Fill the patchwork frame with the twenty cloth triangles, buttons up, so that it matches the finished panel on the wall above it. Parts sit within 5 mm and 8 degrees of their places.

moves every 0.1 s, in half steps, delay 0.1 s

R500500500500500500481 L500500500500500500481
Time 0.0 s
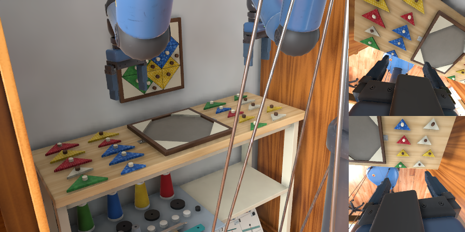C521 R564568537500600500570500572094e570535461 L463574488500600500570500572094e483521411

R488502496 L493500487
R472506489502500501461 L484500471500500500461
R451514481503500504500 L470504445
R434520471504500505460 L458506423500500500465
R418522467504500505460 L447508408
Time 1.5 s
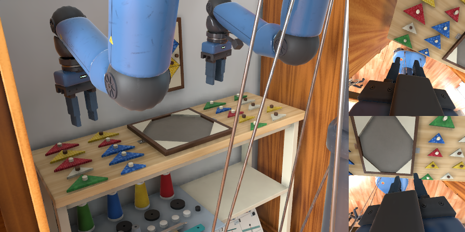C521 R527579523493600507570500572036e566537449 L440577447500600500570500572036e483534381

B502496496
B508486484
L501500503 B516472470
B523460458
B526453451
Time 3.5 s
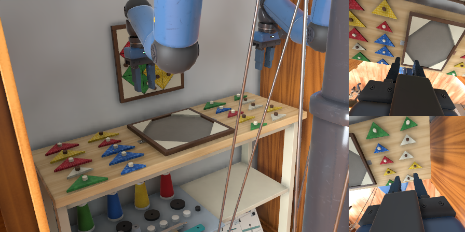C521 R575579560495600508585500552036e594537478 L472577508500600500585500553036e497534433

R500506500e500506500 L500506500e500506500
R502520501e500518500 L502518501e500518500
R502534501e500532500 L502532501e500532500
R502544501e500540500 L502544501e500540500
R500550500e501542498 L500552500e501542498
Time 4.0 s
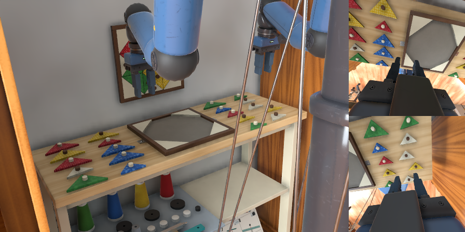C521 R575585560495600508585500553036e594541478 L472583508500600500585500553036e497538433

R498544499e500542500 L498546499e500542500
R498540499e500542500 L498540499e500542500
R500540500e500542500 L500540500e500542500
R502542501e500542500 L502540501e500542500
R500542500e500542500 L500540500e500542500
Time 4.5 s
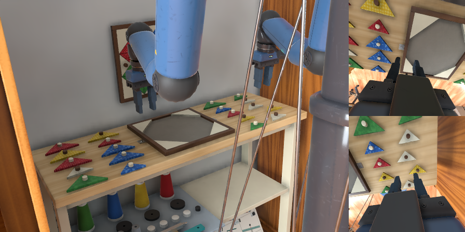C521 R575597559495600508585500553036e594552478 L472596508500600500585500553036e497550433

R500540500e500542500 L500540500e500542500
R500536500e500542500 L500536500e500542500
R500524500e499540502 L500526500e499540502
R500512500 L500512500
R500502500
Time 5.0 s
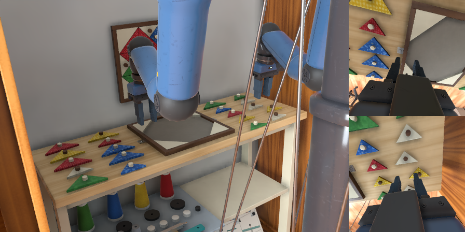C521 R575606560495600508585500552036e594564478 L472605508500600500585500553036e497561433

hold
hold
hold
R499502502500518500500 L496502495500502500500
R499504506502540501500 L489506492500506500500
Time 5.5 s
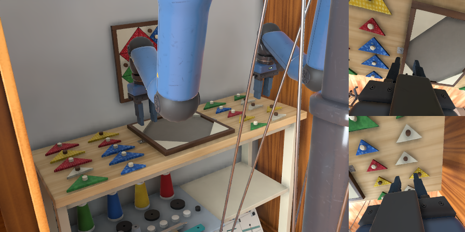C521 R575606560495600508586500551036e594564478 L472605508500600500585500552036e497561433

R497506510502562501500 L481508490500510500500
R496508512503580499500 L475510487500512500500
R495508513504592500500 L473510483500514500500
R494508515504600500500 L469512481500516500500
R495510513503602499500 L468512483500516500500
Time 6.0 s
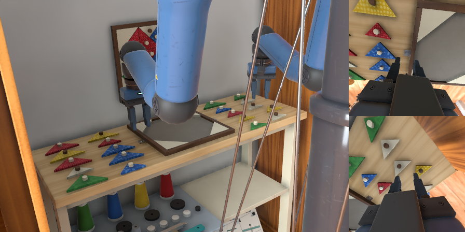C521 R574608563502599512599500483036e593564479 L466607504500600500590500543036e496562431

R495508513504602497500 L468510483500516500500
R495504513504604497500 L468506483500516500500
R496500512504604497500 L468502480500516500500
R496500512502604496500 L468500480499516502500
R494500511502604496500 L468502480499516502500
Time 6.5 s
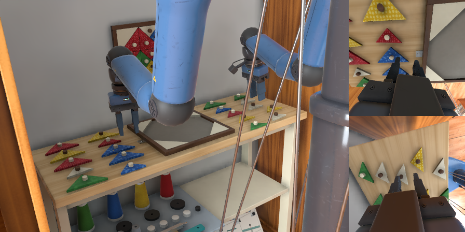C521 R573610566514599508550500413036e590563486 L458609500501600500595499530036e494562429

R493500510500604496500 L469506481500516500500
R493502510500602496500 L471510482500514500500
R492510507500598496500 L474516486500512500500
R492516507499588497500 L479520489500510500500
R494518506499568497500 L486518492499506502500
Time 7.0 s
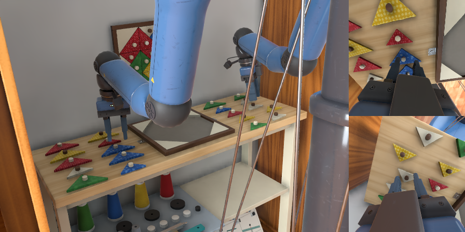C521 R571611569518598491456500410036e586558498 L449612495500600500599500516036e492562428

R495518504500548500500 L492514493499504502500
R497510501500526500500
R500502500
R500500500500502500500
L500500500
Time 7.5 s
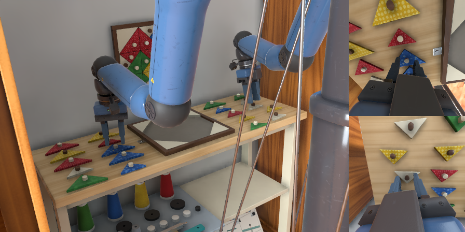C521 R570614570514598484425500433036e585556503 L447615493500600499599500512036e492562428

hold
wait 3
L502498501
hold
hold
hold
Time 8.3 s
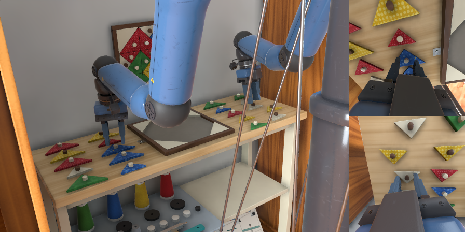C521 R570615570514598484425500434036e585556503 L447615494500600499599500512036e492562428

L498506499
L498512499502502501490
L498512499
L500512500500500500484
L500508500
L500504500500500500475
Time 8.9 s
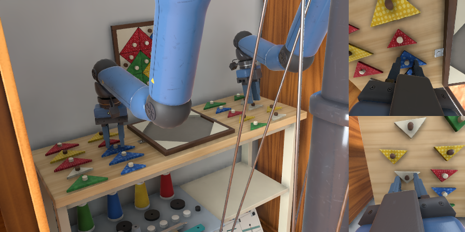C521 R570615570514598484425500434036e585556503 L447617494500600500599500512025e492562427

L500502500
hold
hold
L500498500
L500476500
L504454502500496500500
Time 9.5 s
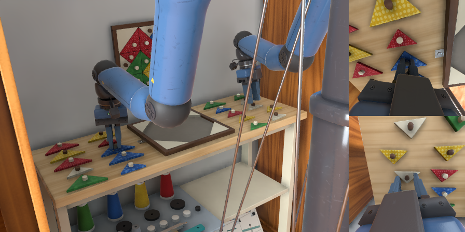C521 R570615570514598484425500434036e585556503 L447618494499600500599501512012e492562428

L514454512500482500500
L529468527500466500500
L545478543500444500500
L558482556501426498500
L569488567501414498500
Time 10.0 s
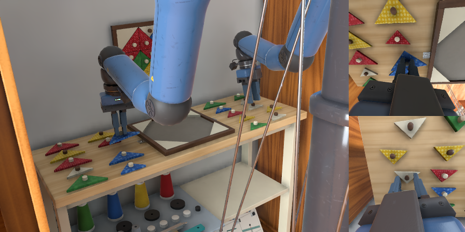C521 R570614570514598484425500434036e585556503 L453608499499600500593501537012e492562431

L575494572501406498500
L575496575500404500500
L576496573500404500500
L576498573503402499500
L576500573503402499500
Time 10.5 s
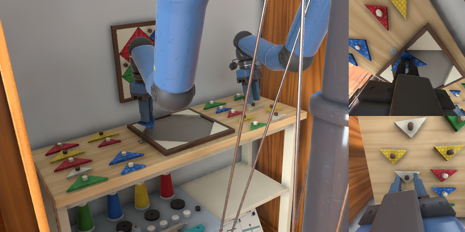C521 R570615570514598484425500434036e585556503 L473606519499600499532501595012e495558443

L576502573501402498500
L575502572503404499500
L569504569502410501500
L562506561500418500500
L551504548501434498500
